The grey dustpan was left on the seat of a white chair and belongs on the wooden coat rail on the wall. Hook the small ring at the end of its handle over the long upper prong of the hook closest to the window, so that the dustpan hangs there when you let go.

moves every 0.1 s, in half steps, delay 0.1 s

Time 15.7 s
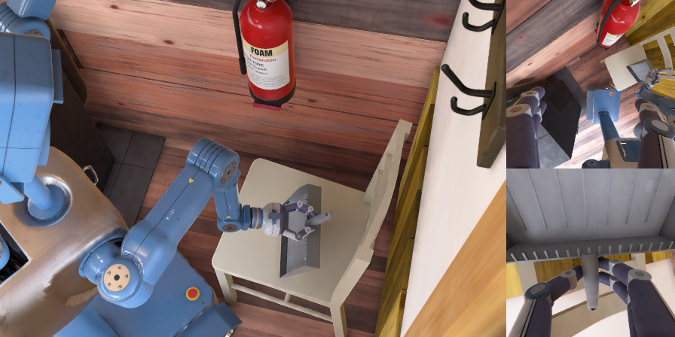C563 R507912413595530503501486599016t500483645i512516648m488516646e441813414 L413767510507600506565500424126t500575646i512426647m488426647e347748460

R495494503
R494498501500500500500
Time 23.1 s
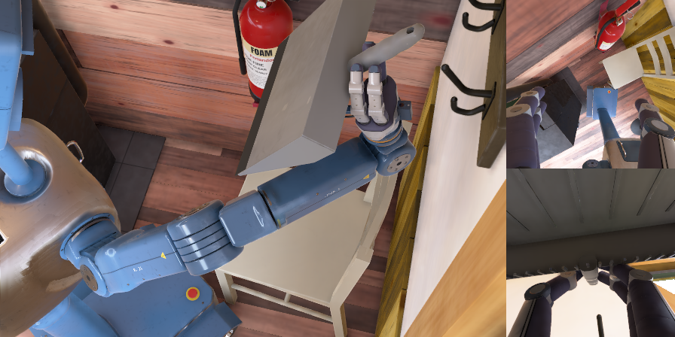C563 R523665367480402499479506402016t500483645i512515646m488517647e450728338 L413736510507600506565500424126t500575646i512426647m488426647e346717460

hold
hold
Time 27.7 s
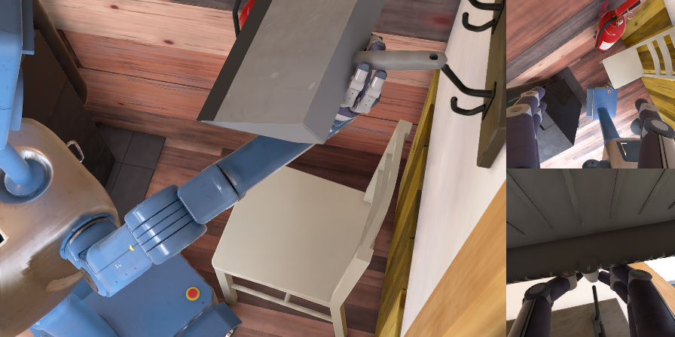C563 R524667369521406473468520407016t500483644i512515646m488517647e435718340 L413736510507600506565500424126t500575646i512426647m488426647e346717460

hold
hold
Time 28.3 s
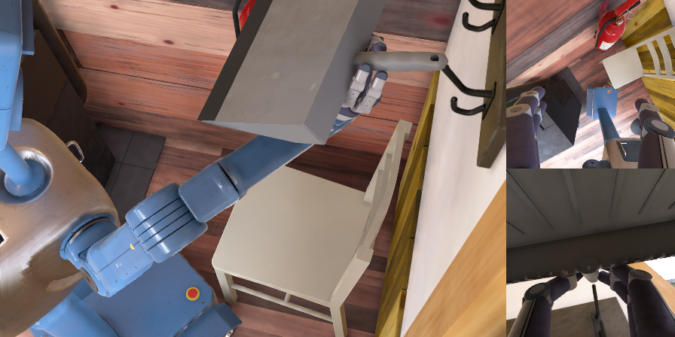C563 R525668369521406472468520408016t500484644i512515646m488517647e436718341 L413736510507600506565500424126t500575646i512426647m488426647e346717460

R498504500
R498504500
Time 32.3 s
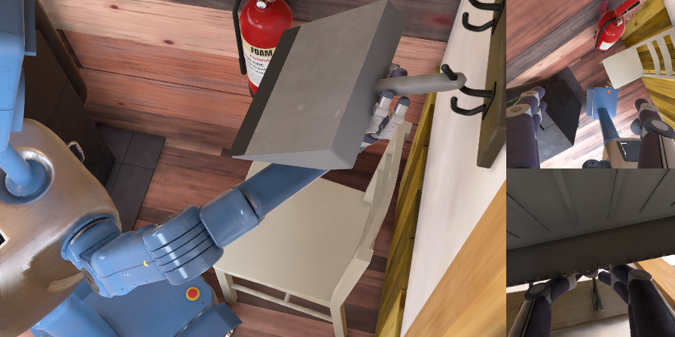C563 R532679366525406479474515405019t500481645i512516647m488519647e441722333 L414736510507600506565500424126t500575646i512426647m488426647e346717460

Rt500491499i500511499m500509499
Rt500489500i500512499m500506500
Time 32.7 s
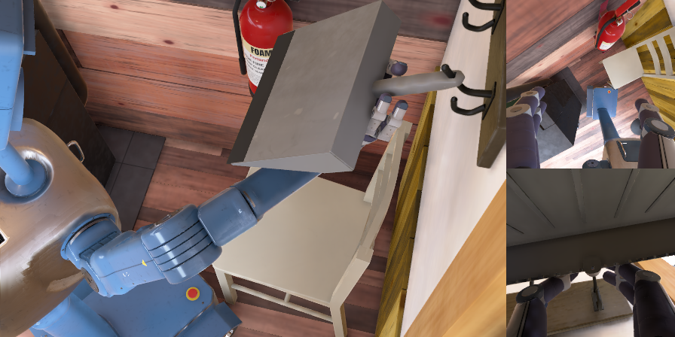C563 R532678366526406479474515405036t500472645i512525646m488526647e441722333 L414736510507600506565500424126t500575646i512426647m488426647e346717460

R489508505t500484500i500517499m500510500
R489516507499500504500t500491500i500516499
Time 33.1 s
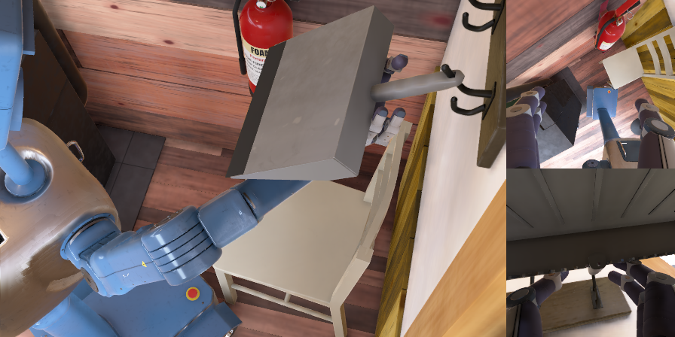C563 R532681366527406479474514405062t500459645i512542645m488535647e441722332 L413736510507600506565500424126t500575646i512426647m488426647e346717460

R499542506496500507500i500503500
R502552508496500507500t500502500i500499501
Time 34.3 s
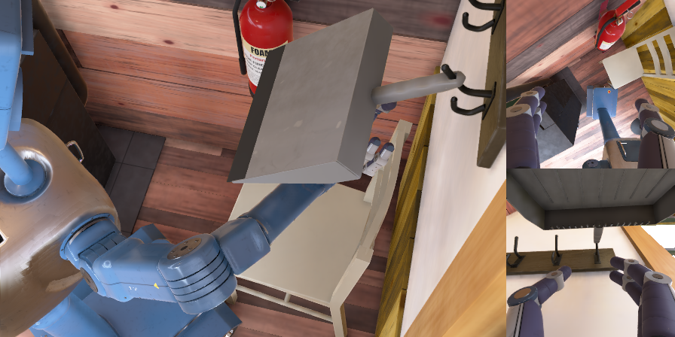C563 R532709369541410487472501404056t500463645i512536647m488536647e447729324 L413736510507600506565500424126t500575646i512426647m488426647e346717460

hold
hold
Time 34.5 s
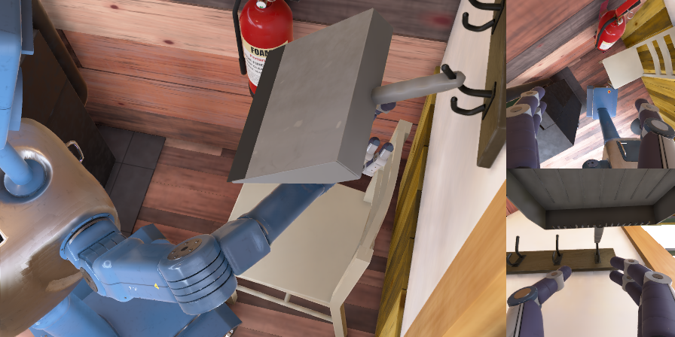C563 R532709369541410487472501404056t500463645i512536647m488536647e447730324 L413736510507600506565499424126t500575646i512426647m488426647e346717460

hold
hold
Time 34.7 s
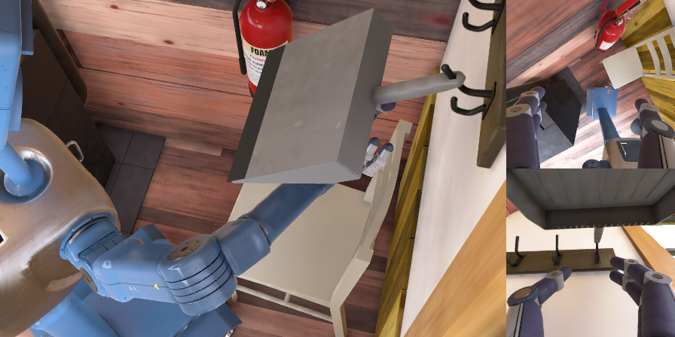C563 R532709369541410487472501404056t500463645i512536647m488536647e447730324 L413736510507600506565500424126t500575646i512426647m488426647e346717460

R497500505
R499500504
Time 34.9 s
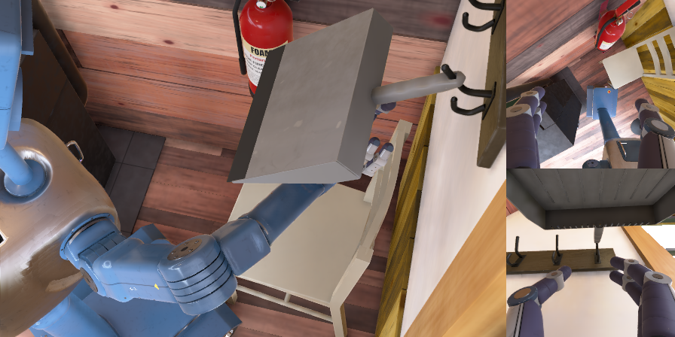C563 R532709369541410487472501404056t500463645i512536647m488536647e447730324 L413736510507600506565500424126t500575646i512426647m488426647e346717460

hold
hold
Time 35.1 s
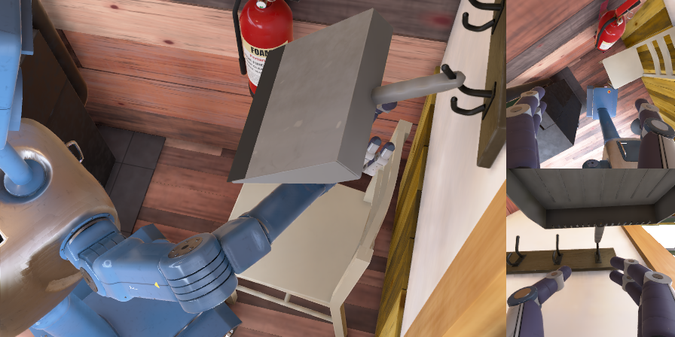C563 R532709370541410487472501404056t500463645i512536647m488536647e447730324 L413736510507600506565499424126t500575646i512426647m488426647e346717460

R494500501
hold
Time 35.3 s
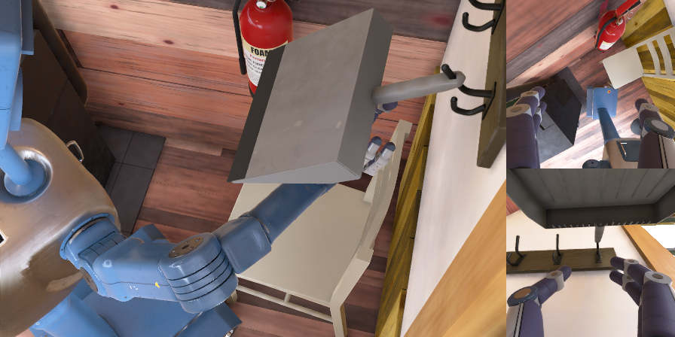C563 R532709370541410487472501404056t500463645i512536647m488536647e447730324 L413736510507600506565500424126t500575646i512426647m488426647e346717460

hold
hold
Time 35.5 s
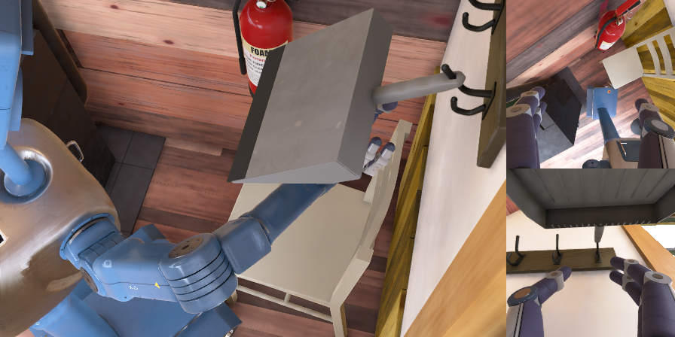C563 R532709370541410487472501404056t500463645i512536647m488536647e447730324 L413736510507600506565500424126t500575646i512426647m488426647e346717460

hold
hold
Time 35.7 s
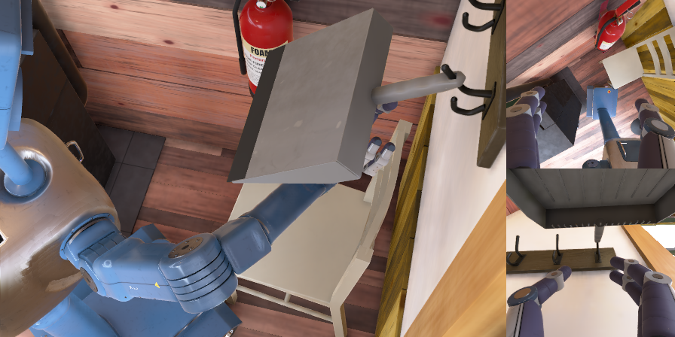C563 R532709370541410487472501404056t500463645i512536647m488536647e447730324 L413736510507600506565500424126t500575646i512426647m488426647e346717460

hold
hold
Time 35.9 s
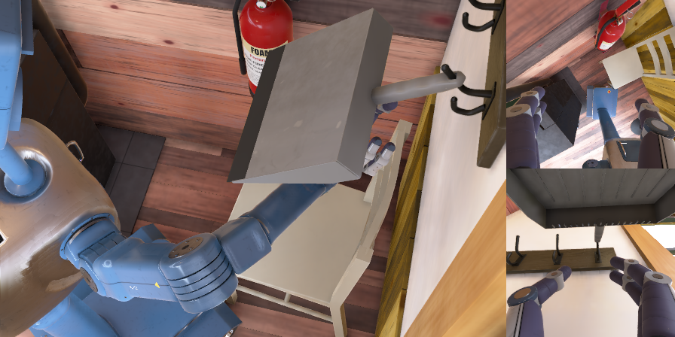C563 R532709370541410487472501404056t500463645i512536647m488536647e447730324 L413736510507600506565499424126t500575646i512426647m488426647e346717460

hold
hold
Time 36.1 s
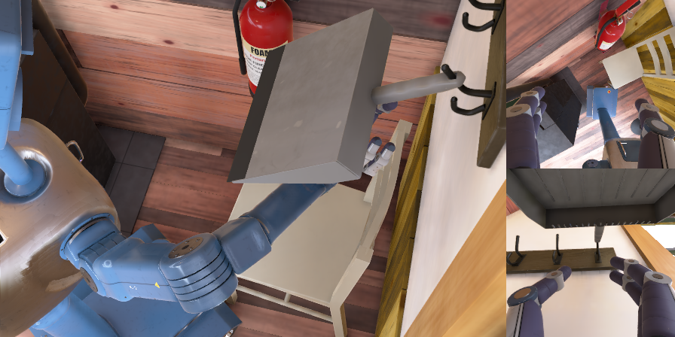C563 R532709370541410487472501404056t500463645i512536647m488536647e447730324 L413736510507600506565500424126t500575646i512426647m488426647e346717460

hold
hold
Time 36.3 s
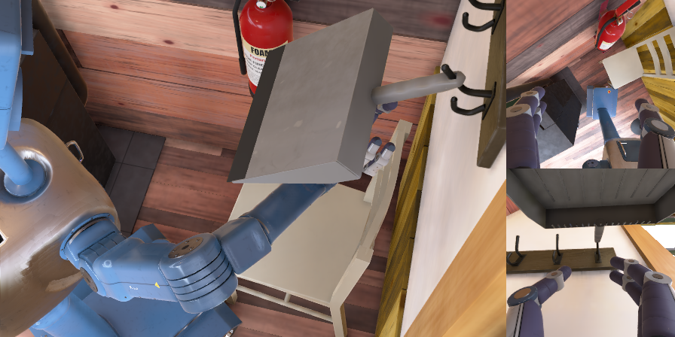C563 R532709370541410487472501404056t500463645i512536647m488536647e447730324 L413736510507600506565500424126t500575646i512426647m488426647e346717460

hold
hold
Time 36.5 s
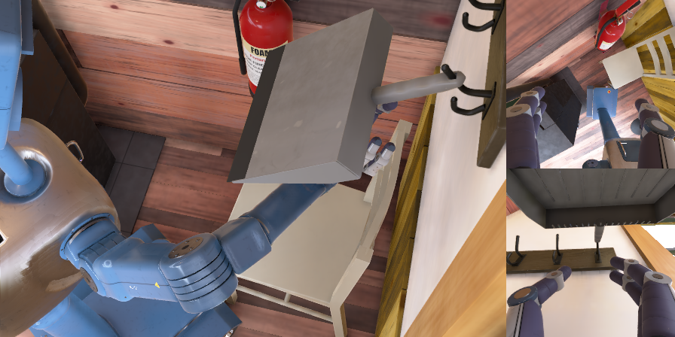C563 R532709370541410487472501404056t500463645i512536647m488536647e447730324 L413736510507600506565499424126t500575646i512426647m488426647e346717460

done
